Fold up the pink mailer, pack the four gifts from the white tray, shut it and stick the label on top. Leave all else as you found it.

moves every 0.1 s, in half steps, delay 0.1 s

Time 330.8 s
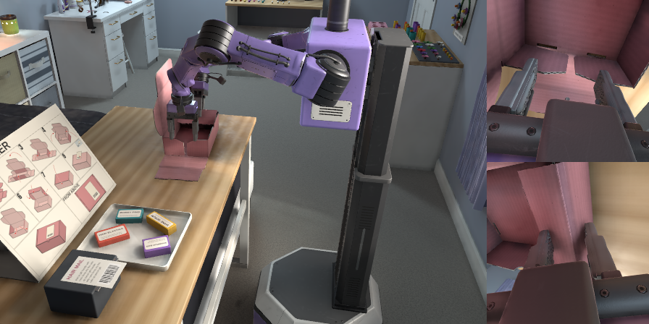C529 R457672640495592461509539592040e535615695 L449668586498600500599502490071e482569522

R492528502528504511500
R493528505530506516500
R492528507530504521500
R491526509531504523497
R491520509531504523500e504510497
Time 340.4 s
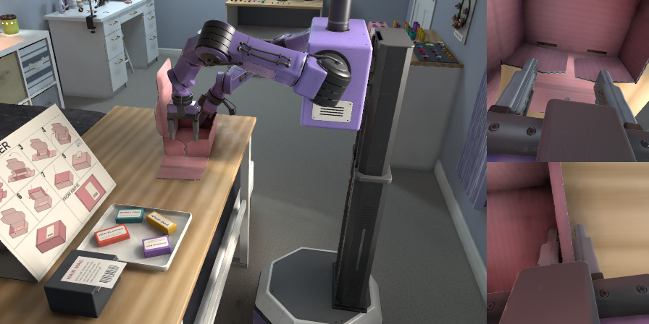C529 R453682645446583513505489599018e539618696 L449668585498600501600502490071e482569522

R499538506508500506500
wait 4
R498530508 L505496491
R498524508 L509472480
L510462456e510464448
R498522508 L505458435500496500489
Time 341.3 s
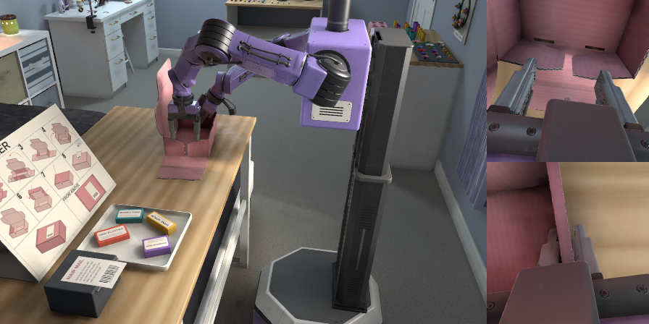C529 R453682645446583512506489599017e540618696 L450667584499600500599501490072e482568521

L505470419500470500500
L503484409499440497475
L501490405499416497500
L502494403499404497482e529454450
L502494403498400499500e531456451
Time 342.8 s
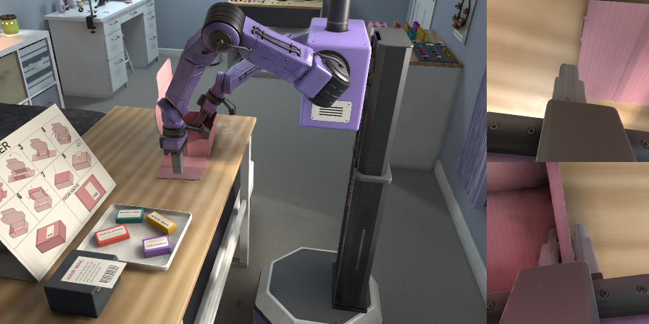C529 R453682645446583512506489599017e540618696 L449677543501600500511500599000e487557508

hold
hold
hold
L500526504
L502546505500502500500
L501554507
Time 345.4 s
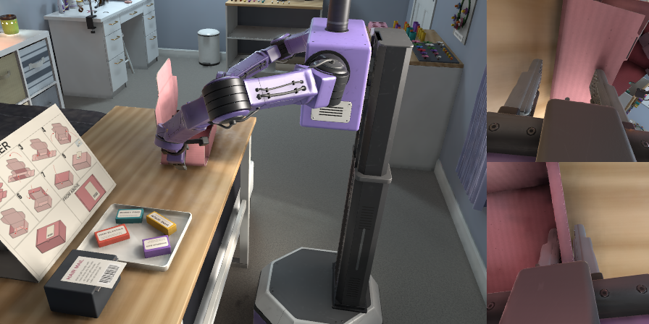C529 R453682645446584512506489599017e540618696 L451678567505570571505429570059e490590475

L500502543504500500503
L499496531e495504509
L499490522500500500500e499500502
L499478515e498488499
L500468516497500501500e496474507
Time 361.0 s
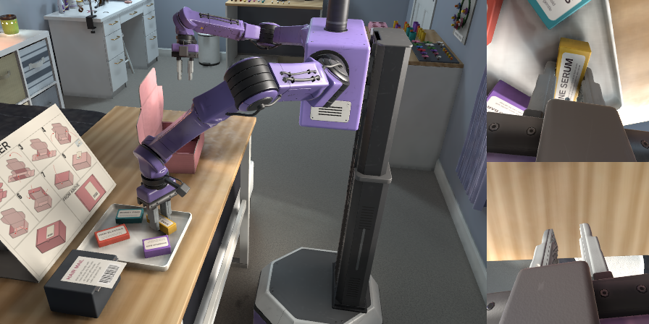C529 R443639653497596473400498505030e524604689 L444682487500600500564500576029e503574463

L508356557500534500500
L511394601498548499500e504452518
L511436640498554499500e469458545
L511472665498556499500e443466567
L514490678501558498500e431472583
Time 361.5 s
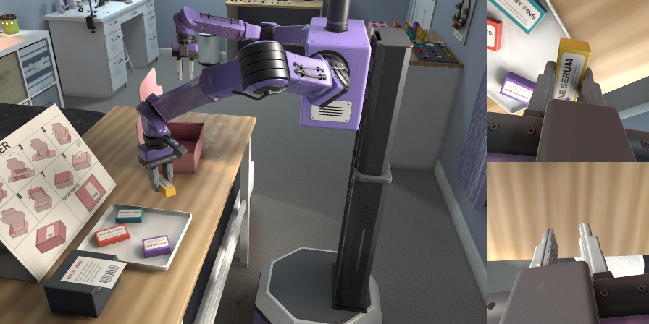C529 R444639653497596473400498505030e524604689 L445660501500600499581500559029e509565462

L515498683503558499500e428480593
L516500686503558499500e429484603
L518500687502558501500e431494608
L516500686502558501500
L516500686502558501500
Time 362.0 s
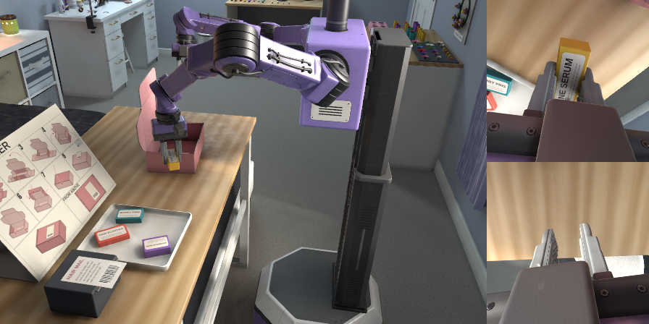C529 R443639653497596473400498505030e524604689 L447659535500600499597500526029e495561479

L516502686503554499500
L516508686503544499500e453520634
L516514677503530499500e460530633
L512514634
L508510582502508501500
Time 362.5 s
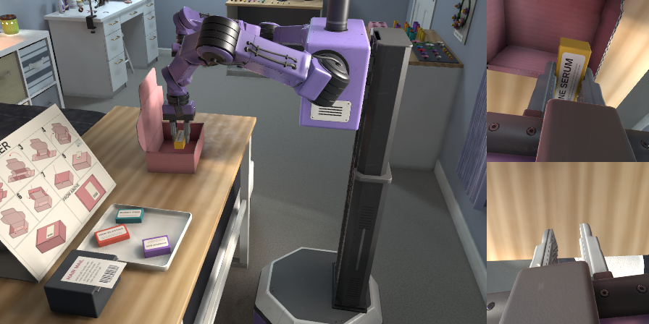C529 R443639653497596473400498505030e524604689 L450661569501600499600499496029e485562503

hold
R501498498
hold
hold
L498540499
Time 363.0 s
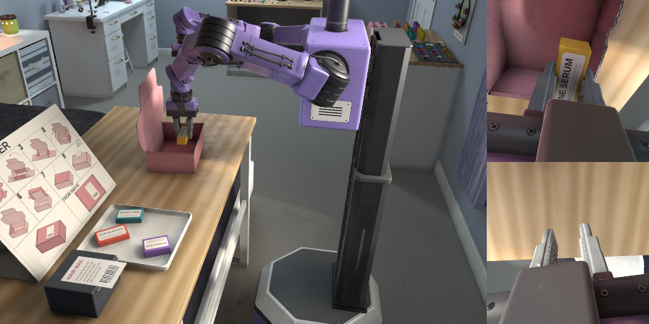C529 R443639653497596473400498505030e524604689 L451662576500600500600500494029e483565511

L498580499
L498618499e478566524
L498626499e478574529
L498604499e483564518
L500574500
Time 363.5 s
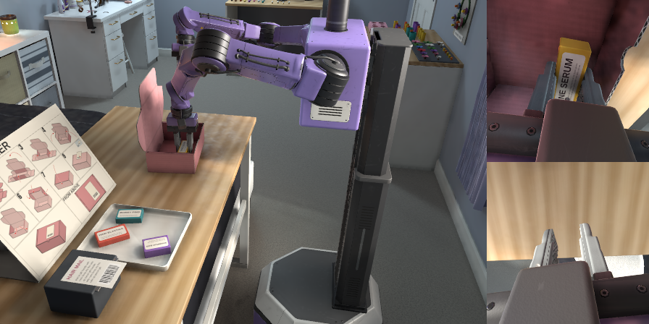C529 R443639653497596473400498505030e524604689 L450678576501600500600499494029e481572514

hold
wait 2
L501502498
hold
hold
L501502498500500500510
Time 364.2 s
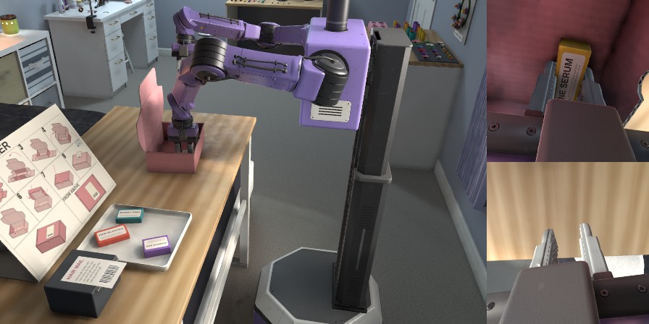C529 R443639654497596473400498505030e524604689 L450684576500600500600500494029e479578516

L500502500500500500508
hold
hold
L500472500
L500422500
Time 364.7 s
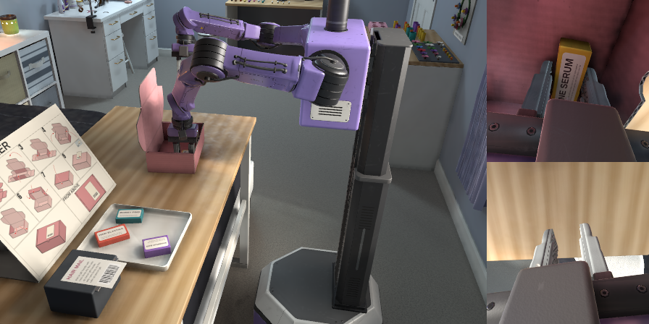C529 R443639653497596473400498505030e524604689 L450685576500600500600500494037e479578516

L498376492
L492348477e528414444
L485366444500484500500
L471406403500456500500
L458450366501428498500
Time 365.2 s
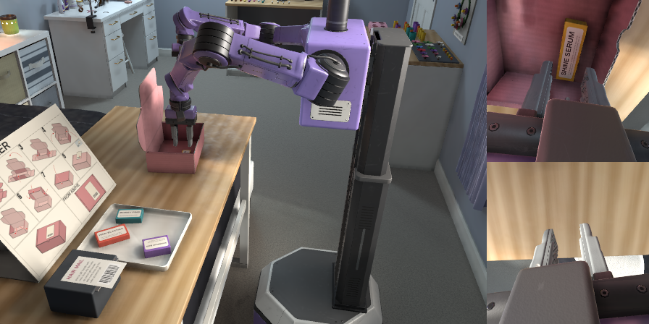C529 R443639654497596473400498505030e524604689 L449665573499600500600501495037e483566510

L450480344501410498500e531474408
L446496335501402498508e530486410
L447502333498398499500e531492417
L445504332498398499506e531496426
L445504332498398499500e529500434
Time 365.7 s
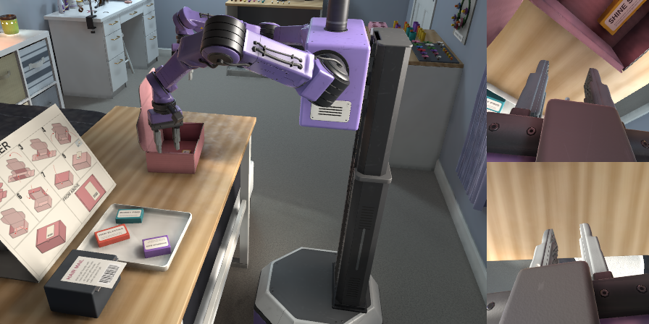C529 R443639653497596473400498505030e524604689 L440659546500600501589500546045e489560493

L444504334500398500507e524504443
L439502334500398500500e520510450
L438502335500398500507e515514460
L437500334498398499500e508520468
L436502336498398499500
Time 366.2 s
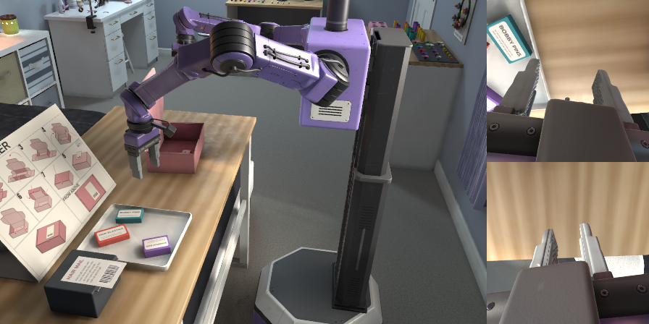C529 R443639653497596473400498505030e524604689 L430660515500600501541499591065e494561482

L436504336498398499500
L436522343497398501500
L441550352497400501500
L453560384499416502500
L470550425499444502500
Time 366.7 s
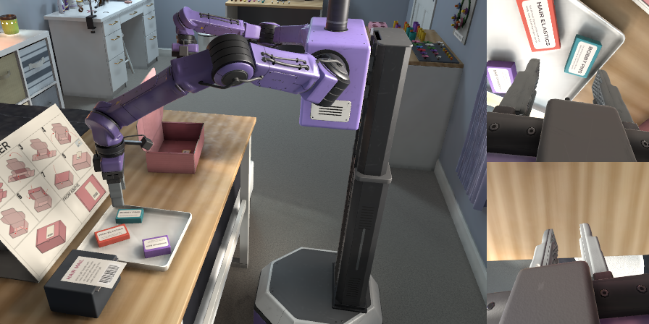C529 R443639653497596473400498505030e524604690 L418662484501600500475500597066e492568479

hold
hold
hold
hold
hold
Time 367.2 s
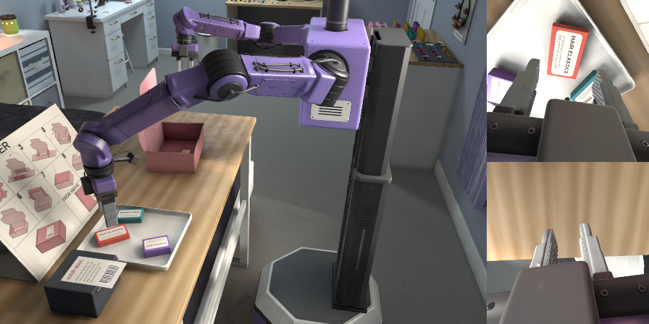C529 R443639653497596473400498505030e524604689 L414668475500600500452500588066e489575480

L499544497
L502584496
L502602496
L502588496
L501556498
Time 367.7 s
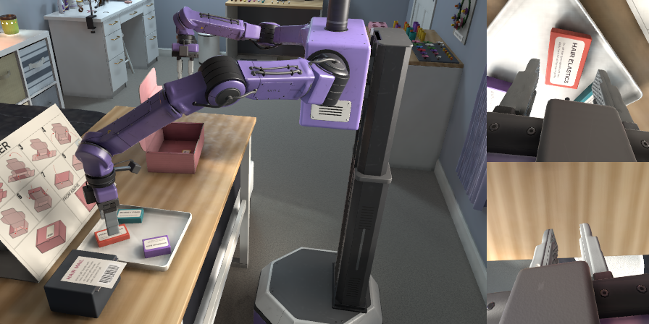C529 R443639653497596473400498505030e524604689 L414677475500600500452500588066e487581482

hold
hold
hold
hold
L500500500500500500496
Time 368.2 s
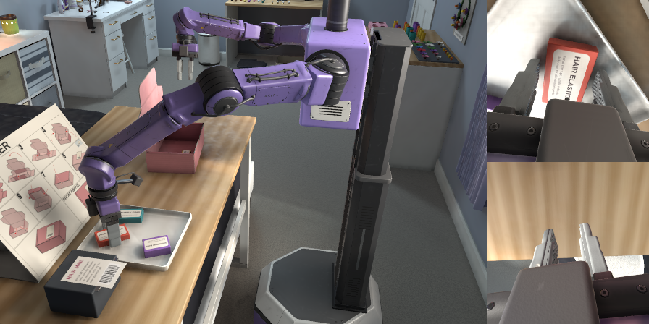C529 R443639653497596473400498505030e524604689 L415684474500600500452500588066e486586483

hold
L500500500500500500496
L500500500500500500496
L500500500500500500496
L500500500500500500496
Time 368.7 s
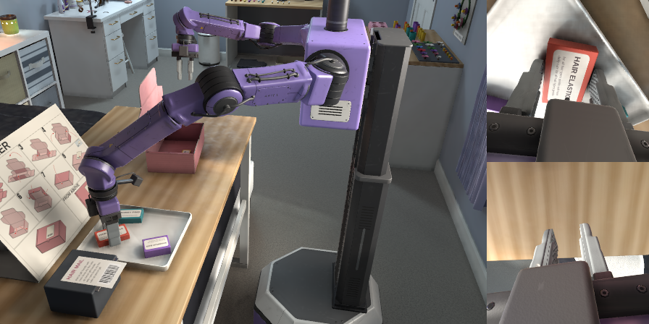C529 R443639653497596473400498505030e524604689 L414684474500600500452500588058e486586483

L500500500500500500496
L500498500500500500496
L500498500500500500496
hold
L500500500500500500496
L500500500500500500496
hold
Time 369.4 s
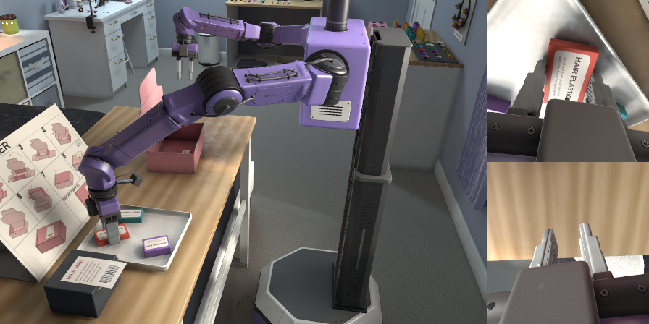C529 R443639653497596473400498505030e524604689 L414684474500600500452500588049e486586483

L500500500500500500505
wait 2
L500450500e511470483
L503402504500502500500
L509362516500506500500
L523356537500514500500
L542390575498520499500
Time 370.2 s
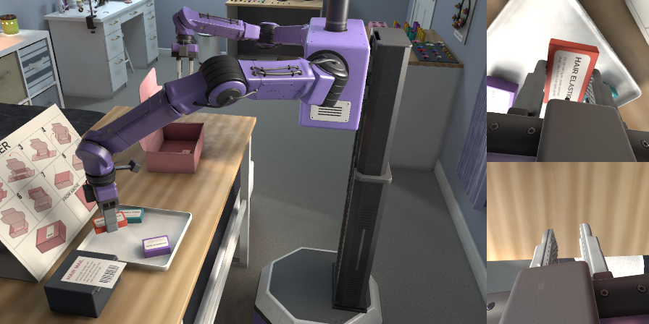C529 R443639653497596473400498505030e524604689 L415671475499600500454500589048e488579480

L560430607499524497500
L572468632499526497500e528422511
L579486645501526498500e522434519
L582496648501528498500e515444526
L582498651501528498500e510448537
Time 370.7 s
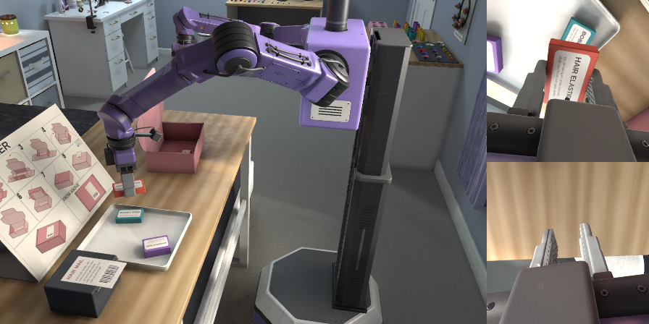C529 R443639653497596473400498505030e524604689 L425660496500600500468500595048e495561480

L582500651500528500500e504454548
L580500652500528500500
L572500654500528500500
L559500656501528498500
L532500660501526498500e473496588
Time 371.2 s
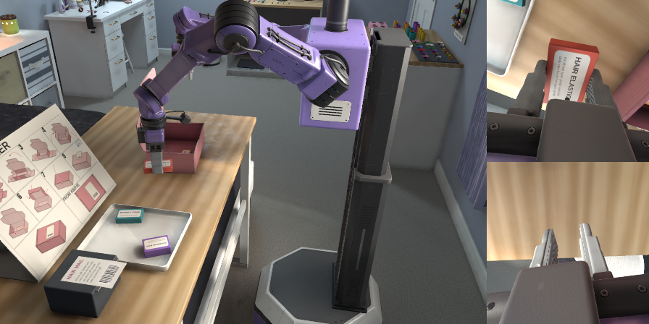C529 R443639653497596473400498505030e524604689 L440660525499600499485501599048e495552490

L507502665501526498500e464514592
L484502666503526499500
L472502667502526501500
L466508665502520501500
L465514658
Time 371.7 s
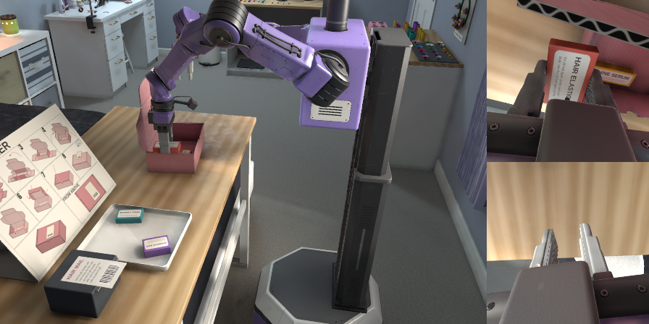C529 R443639653497596473400498505030e524604689 L439660555500600499502501600048e489554508

L475514618
L485510571
hold
hold
hold
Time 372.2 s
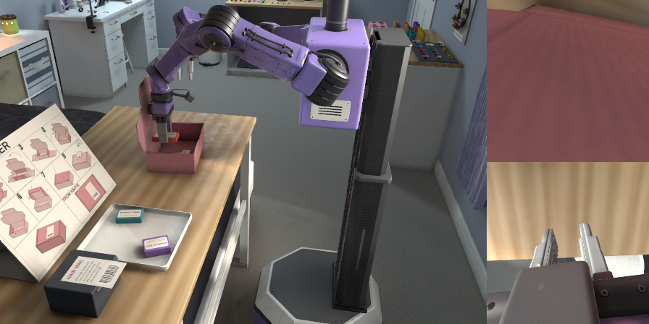C529 R443639654497596473400498505030e524604689 L435662574500600499506501600048e485561523

hold
L500540500e488528501
L498580499501500498500
L498616499
L498626499
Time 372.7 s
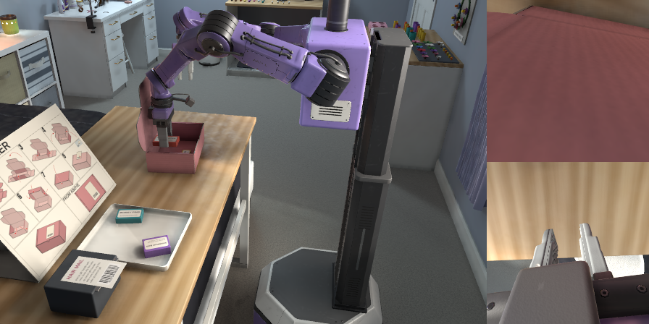C529 R444639654497596473400498505030e524604689 L435668573500600500506500600048e484564524

L500604500
L501572498
L502538501
hold
hold
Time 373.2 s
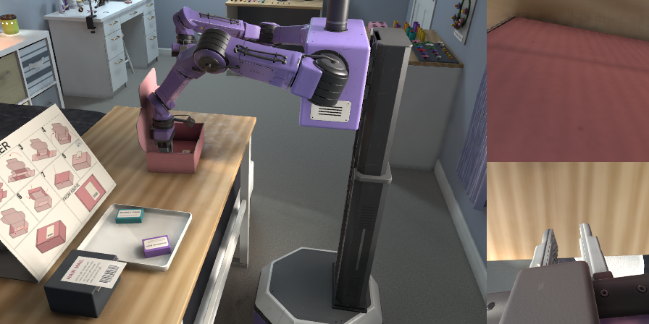C529 R443639654497596473400498505030e524604690 L435684574501600500506500600048e481576527

hold
hold
L500500500500500500510
L500500500500500500509
hold
hold
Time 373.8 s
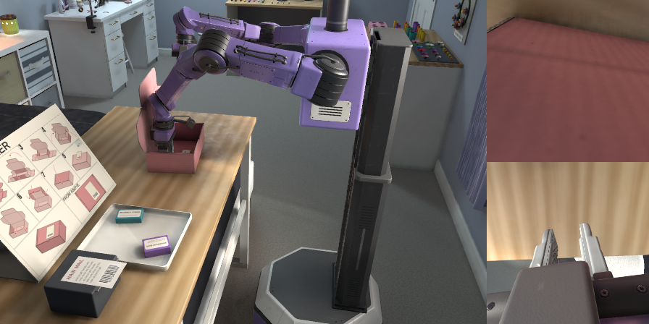C529 R443639653497596473400498505030e524604689 L435685573500600500506500600057e481576527

L500492500
L500448500
L500398496e514434474
L501358482e524406456
L504350459e529402438
L508382418500494500500e532410419
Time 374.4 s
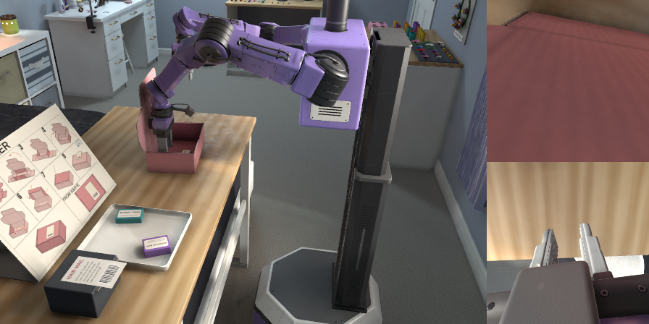C529 R443639654497596473400498505030e524604689 L435671572500600500506500600057e482569525

L512426377498490499500e531430401
L515466345499486497500
L515488329499484497503
L516500322501482498500
L517504321500482500500e542480384
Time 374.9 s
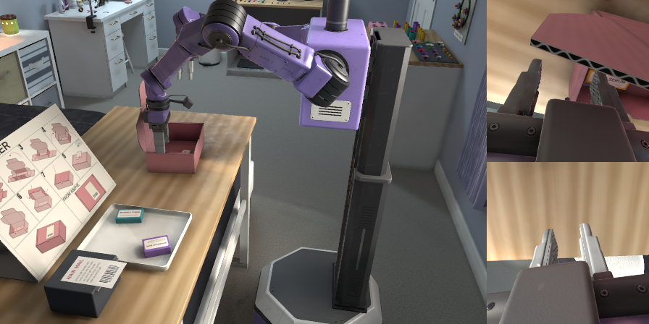C529 R443639653497596473400498505030e524604689 L437658549500600500499500600060e488555507

L519504322500482500500e546490384
L519504322498482499503e549496388
L519504322498482499500e553502392
L519504322498482499500e555508398
L517506321498482499500e559514402
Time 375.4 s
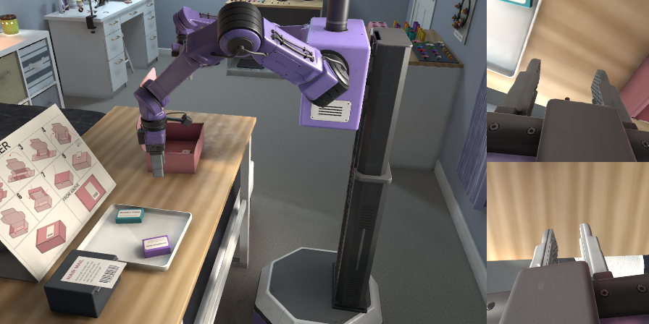C529 R443639653497596473400498505030e524604689 L440659515500600501488499599063e497552485

L518506323498482499500e561520408
L517506321498482499500
L518512323498482499503
L515532329498482499500
L515552345498484499500e528552443
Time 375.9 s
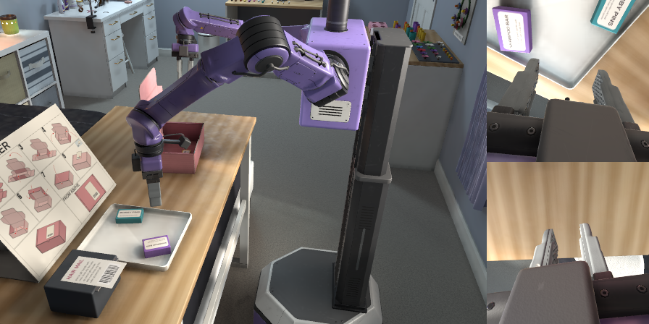C529 R443639653497596473400498505030e524604689 L443660482500600500476499597066e509555468

L510550388498488499500e515546460
L506536433
L504516471
hold
hold
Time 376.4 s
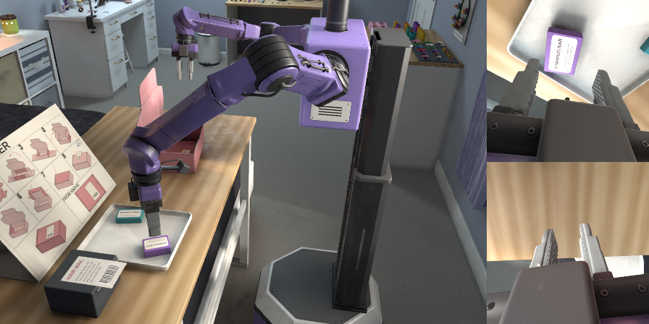C529 R443639653497596473400498505030e524604689 L445667465500600500470500595066e513562460

L500500500500500500500
hold
hold
hold
hold
hold
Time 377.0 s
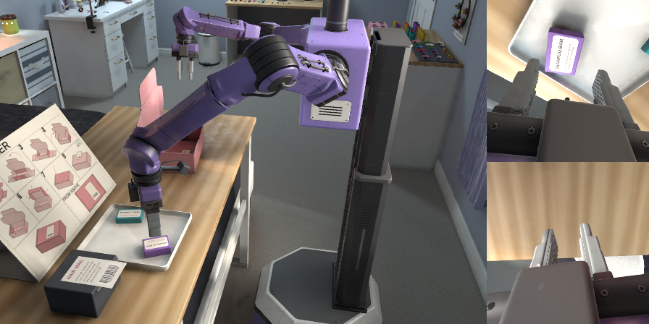C529 R443639653497596473400498505030e524604689 L445667465500600500470500595066e513563460

hold
L503544495
L506586489
L507608488
L503598490
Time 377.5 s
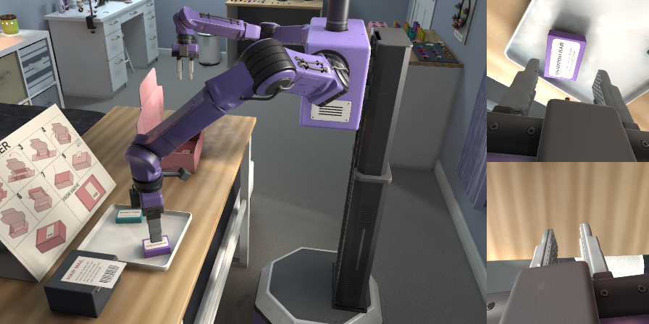C529 R444639654497596473400498505030e524604689 L446674464501600500470500595066e511565460

L500564496
L501534498e492522498
hold
hold
hold
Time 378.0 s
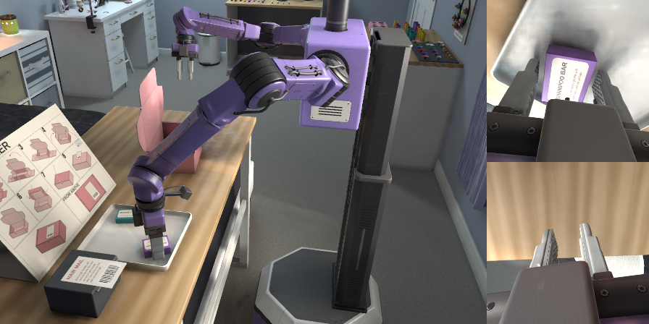C529 R443639654497596473400498505030e524604690 L446684463500600500470500595066e507571461

L500500500500500500496
hold
L500498500499500502496
L500498500499500502496
hold
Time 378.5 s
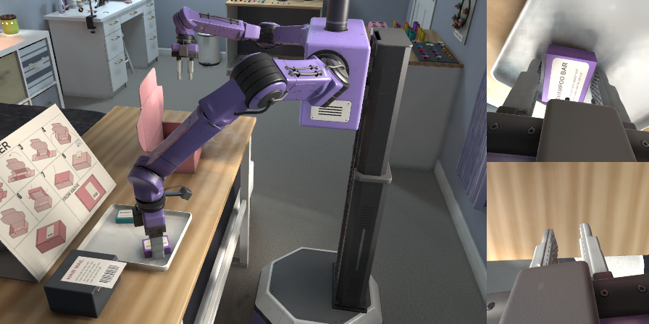C529 R443639653497596473400498505030e524604689 L446684463500600500470500595058e507572460

L500500500500500500496
hold
L500500500500500500496
hold
L500500500500500500496
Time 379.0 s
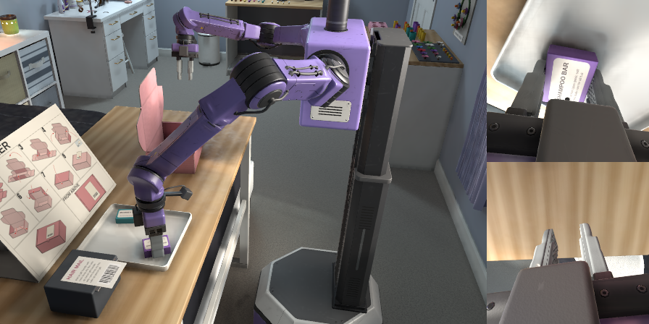C529 R443639653497596473400498505030e524604689 L446684463500600500470500595050e507571460

hold
L500500500500502500496
hold
hold
hold
L500448500
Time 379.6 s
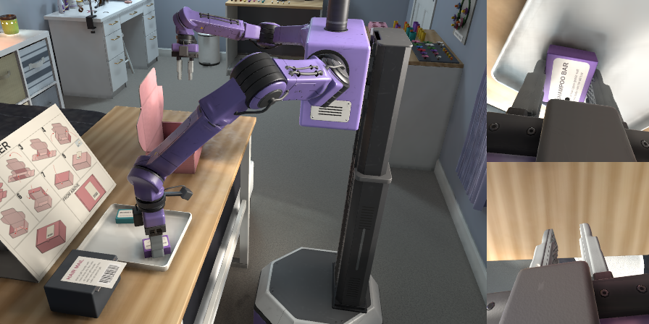C529 R443639653497596473400498505030e524604689 L446684463500600500471500596050e507571460

L500398504
L501358523500502500500e552424496
L505354550501504498500
L507390592501508498500
L507432631501510498500e492440544
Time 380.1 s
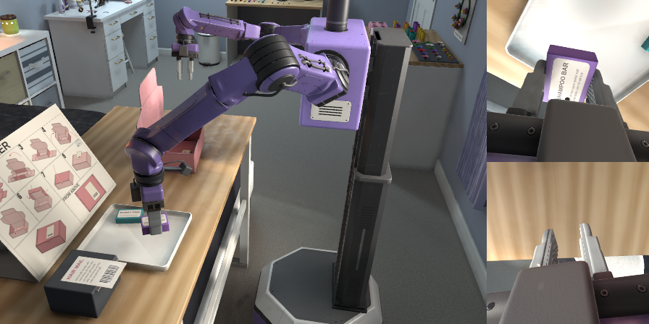C529 R444639653497596473400498505030e524604689 L446665467499600500472500596049e513562460

L508470659499514497500e470452556
L508488672500514500500e457460568
L510496676500516500500e449468575
L511498678502516501500e447472583
L511500678503516499500e446478589
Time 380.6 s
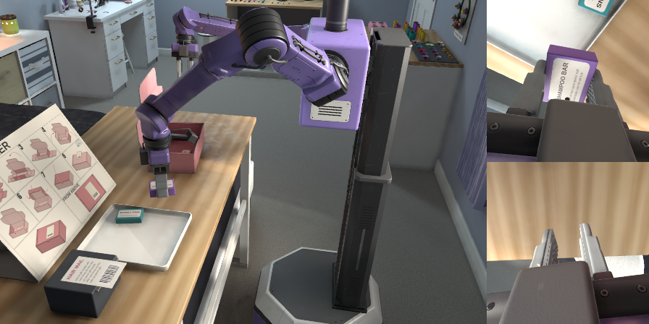C529 R443639653497596473400498505030e524604689 L447659496500600499480501598049e509552470

L510500680503514499500e445482598
L510502680503514499500e447488603
L510500680502514501500e450492607
L510500680502514501500e452498610
L511500678502516501500e457504613
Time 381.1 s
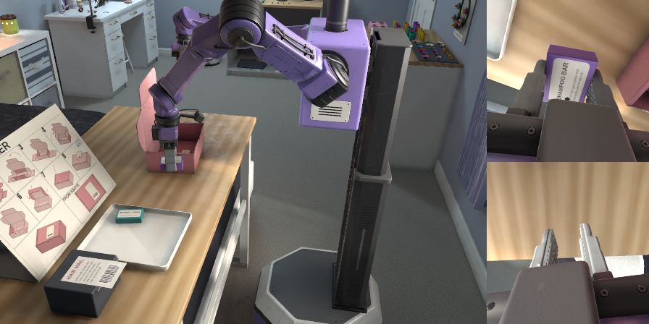C529 R443639653497596473400498505030e524604689 L448659529500600499489501599049e498549489

L510500680503516499500e463510616
L510500680503516499500e468518619
L510500680502514501500e472524619
L510500680502514501500
L510498680502514501500
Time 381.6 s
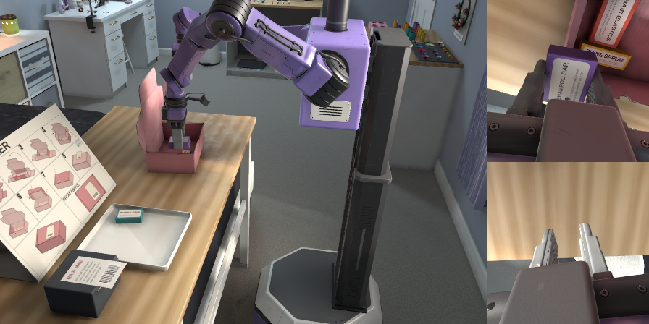C529 R443639653497596473400498505030e524604689 L449660562500600499499501600049e491550511

L508500679502514501500
L508506679e495556624
L509514670e498566619
L509512627
L506508578
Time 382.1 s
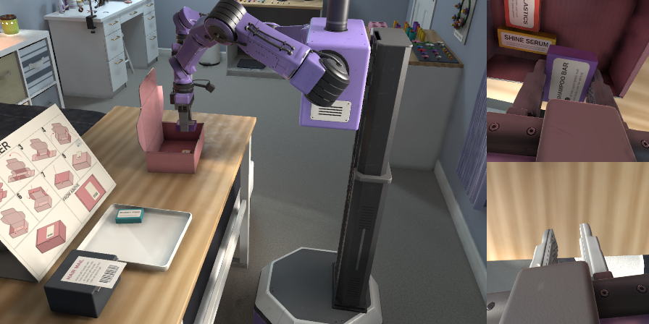C529 R443639654497596473400498505030e524604689 L451661595500600499506501600049e489559534

hold
hold
hold
hold
hold
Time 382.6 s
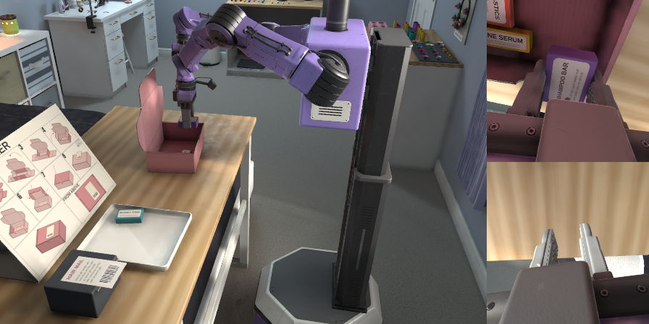C529 R443639653497596473400498505030e524604689 L451662602500600500506500600049e489563541

hold
L498538499
L496580498
L496616498
L497626501501500498500
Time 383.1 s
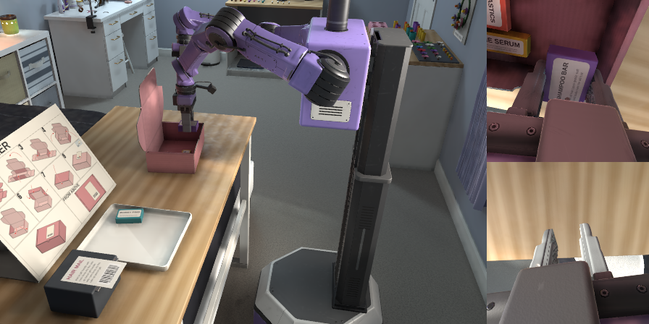C529 R444639653497596473400498505030e524604689 L451668602500600500506500600049e488565542

L499604502
L500572500
L501540498
hold
hold
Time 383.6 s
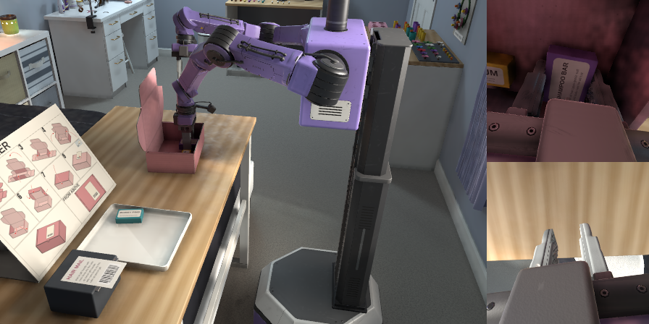C529 R443639654497596473400498505030e524604689 L450684602501600500506500600049e486577546

L500502500
hold
hold
L500500500500500500500
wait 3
L500500500500500500510
L500500500500500500508
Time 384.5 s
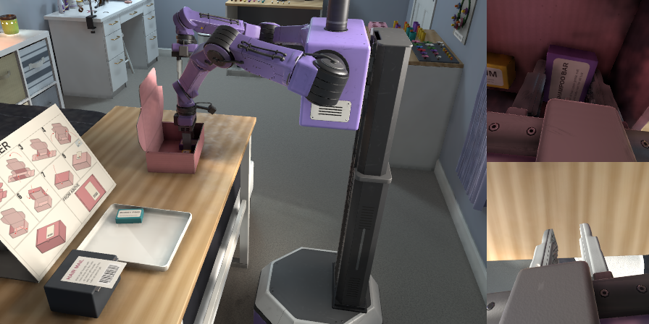C529 R443639653497596473400498505030e524604689 L450684602500600500506500600049e486578546

hold
hold
L500496500
L500458500
L499406497
L495364484
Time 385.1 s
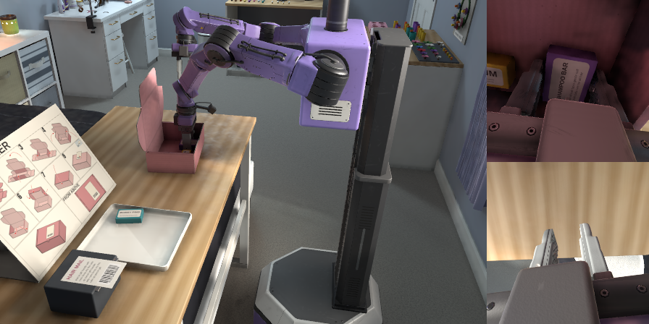C529 R443639653497596473400498505030e524604689 L450684602500600500506500600057e486577546

L493348462e513396441
L483376423
L473420381500498500500
L464462347499496497500
L460488329499494497500e495464379
